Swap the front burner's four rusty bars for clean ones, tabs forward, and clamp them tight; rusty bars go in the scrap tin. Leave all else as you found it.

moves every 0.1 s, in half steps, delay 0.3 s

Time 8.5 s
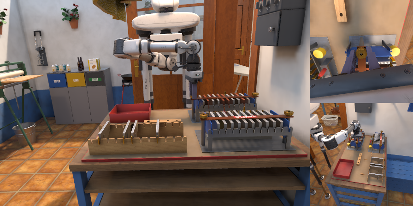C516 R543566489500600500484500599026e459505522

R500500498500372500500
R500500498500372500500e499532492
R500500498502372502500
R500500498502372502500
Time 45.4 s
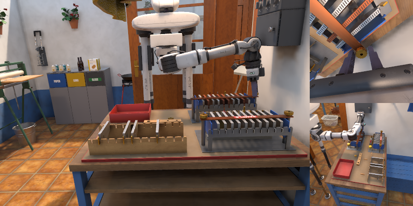C516 R616566487516599499547493588035e518524495

R500500500520620499500
R500500500520626499500e498484502
R500500500520628499500
R500500500520628499500
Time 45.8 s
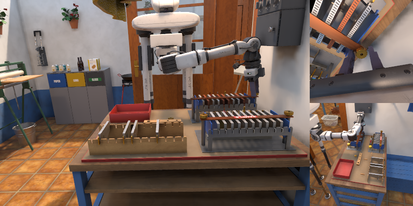C516 R616566487517599500572488569035e518524495

R502500500520626497500e500492500
R500500500520626497500
R500500500522626499500e496484502
R500502500522628499500
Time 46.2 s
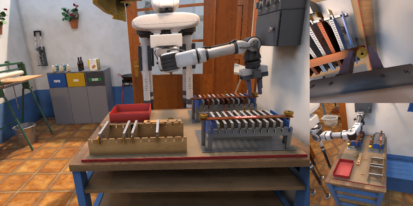C516 R616566487516599499598484487035e518522495

R500500500522628499500
R500500500520626497500e496488502
R500500500520626497500
R500498500520626499500e500484502
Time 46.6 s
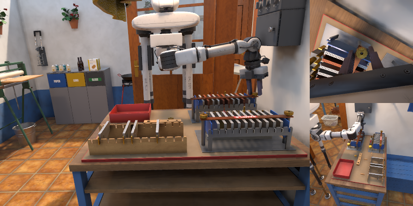C516 R616566487516599499552491415035e517520495

R500500500522628499500
R500500500522628499500e500486502
R500500500520626497500
R500498500520626497500e498478504
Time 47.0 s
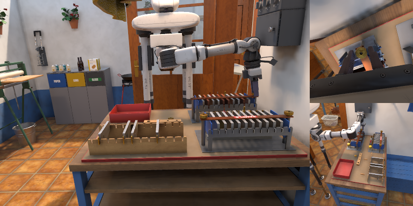C516 R616566487517599499467505406035e517518496

R500500500522626499500
R500500500522628499500e500480504
R500500500520626499500
R500500500520626497500e498480504
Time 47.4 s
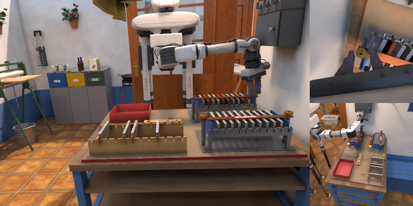C516 R616566487517599499407515466035e517515496

R500500500520626497500
R500500500520620499465e500476506
R500500502514578499500
R500500500506532500500
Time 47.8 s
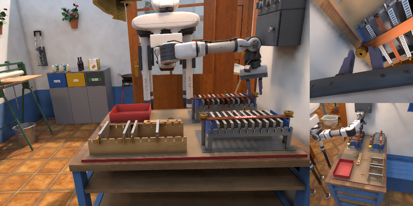C516 R616566487516599499416514552035e517512497

R500500500500506500500
hold
R500500500
hold
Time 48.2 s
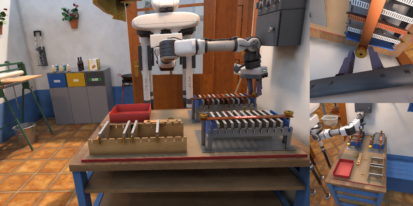C516 R616566487516599500457508590035e517509497

hold
hold
hold
hold
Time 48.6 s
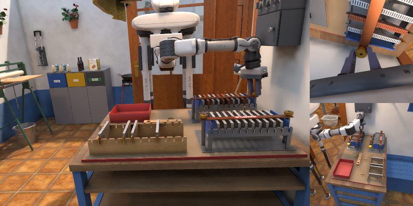C516 R616566487516599499458508590027e517508497

hold
R500500500492450499500
R500500500484402499500e498516496
R500500500478376499500
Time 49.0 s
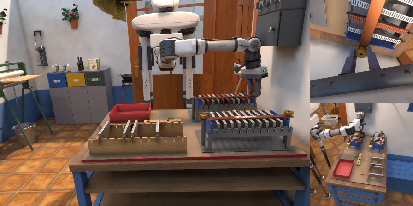C516 R616566487516599499458507590026e517508497

R500500500476372498500
R500500500476372498500e496520496
R500500502478372499500
R500500502478372499500e494512498
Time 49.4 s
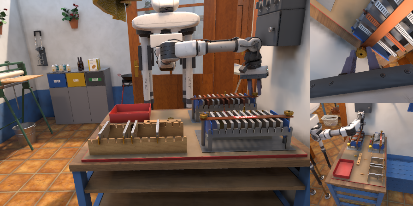C516 R616566487516599500418513556026e517511497

R500500502478372501500
R500500500478372501500e498514498
R498500500480372501500
R498500500480372501500e498514498
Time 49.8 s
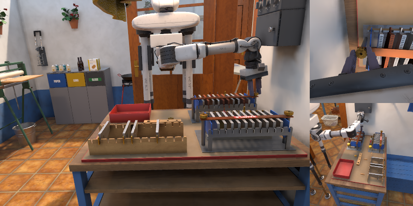C516 R616566487516599499406515471026e517515496

R498500500480372501500
R500500500480372501500e502510498
R500500500478374503500
R500498500476374502500e500504500
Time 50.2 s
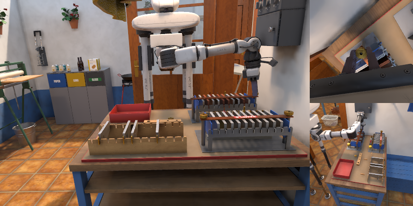C516 R616566487517599499463505407025e517518496

R500498500474374500500
R500498500474372498500e496506500
R500498500476372496500
R500498500476372496500e492504499
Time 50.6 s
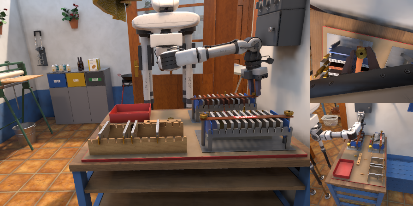C516 R616566487516599502548494413025e518521495

R500498500476372498500
R500498500476372498500e494504500
R500498500478374499500
R498498500480374499500e494506500
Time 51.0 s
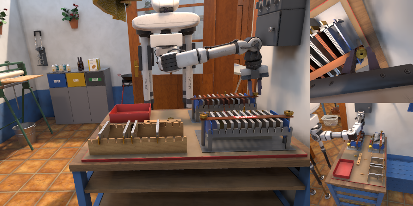C516 R616566487516599500597485483026e518522495

R498498500480382501510
R498498500488422501509
R498500500494466500500
hold
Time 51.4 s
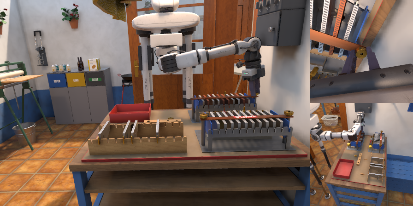C516 R616566487516599499574488566026e518524495

hold
hold
R502500502502508500500
R502500500510550501500e502496500
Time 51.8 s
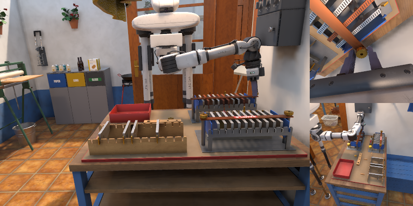C516 R616566487516599499547493588035e518524495

R500500500516594499500
R500500500520620499500e500492500
R500500500520626499500e494488502
R500498500520628499500
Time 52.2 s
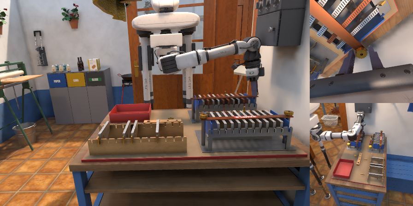C516 R616566487516599499557491582035e518524495

R500500500520628499500e496490502
R500498500520626497500
R500500500520626497500e494488502
R500500500522626497500
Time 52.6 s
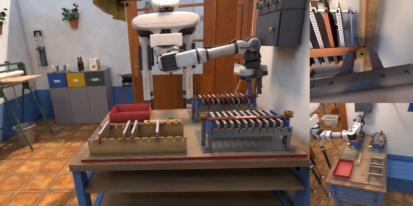C516 R616566487516599499598484509035e518523495

R500500500522628499500
R500500500522628499500e502492500
R500500500520626499500e498482502
R500500500520626499500
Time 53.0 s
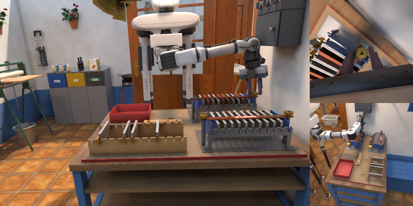C516 R616565487517599499569488429035e517521495

R500500500522626499500e500488502
R500500500522626497500
R500500500520628497500e498486502
R500500500520628499500e500486502
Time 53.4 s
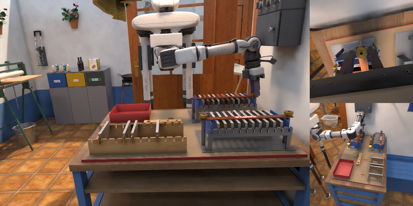C516 R616565487516599499489501401035e517519495

R500500500522626499500e500478504
R500500500522626497500
R500500500520626497500
R500500500520626499500e500480504
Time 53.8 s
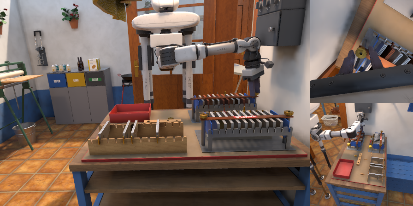C516 R616565487516599499416513447035e517516496

R500500500522626499500
R500500500522628499500e498476506
R500500500520620499465
R500500500512578499500
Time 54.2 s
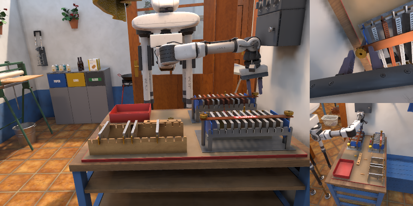C516 R616566487516599499406516532035e517513496

R500500500504532498500
hold
R500500500500500500500
hold
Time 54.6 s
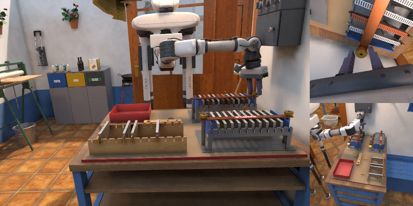C516 R616565487516599499455508589029e517509497

hold
R500500500492450499500e500506498
R500500500484402501500
R500500500478374501500e498518496
R500500500476372498500
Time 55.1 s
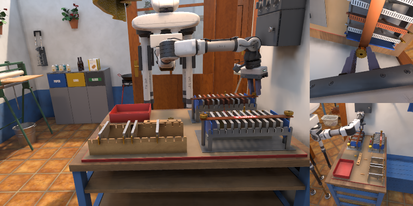C516 R616565487516599500458507590025e517509497

R500500500476372496500e492514498
R500500500478374499500
R500500500478374499500e494514498
R500500500478372499500
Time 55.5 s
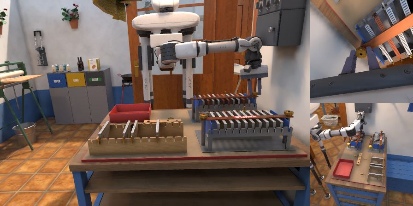C516 R616565487515599500408514536026e517513496

R498500500480372499500e498520496
R498500500480374501500
R498500500480374501500e500510498
R498500500478372501500
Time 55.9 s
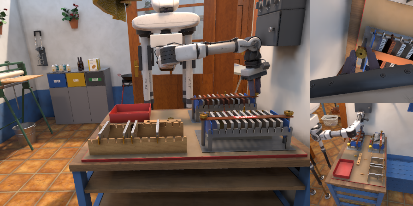C516 R616565487516599499415513450026e517516496

R498500500480372501500e502510498
R498500500478374503500
R498500500476374502500e500504500
R498500500474374500500
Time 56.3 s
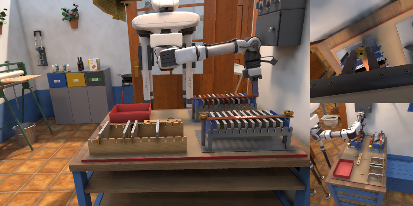C516 R616565487517599500485503401025e517519495

R500498500474372498500e498504500
R500498500476372498500
R500498500476372498500e494506500
R498498500478374499500
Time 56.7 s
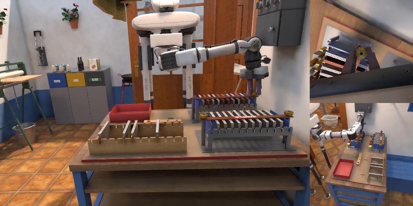C516 R616566487516599501566490426026e518521495

R498498500478374499500e494504500
R498498502478374501500
R498498502478372501500e496504500
R498498502480380501510
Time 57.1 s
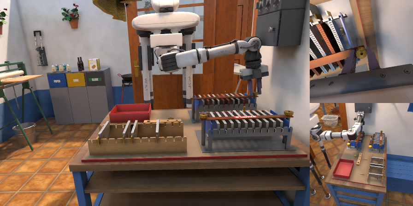C516 R616565487516599500599484505026e518523495

R498498500488422501509
R498498500496468500500
hold
R500500502502508500500
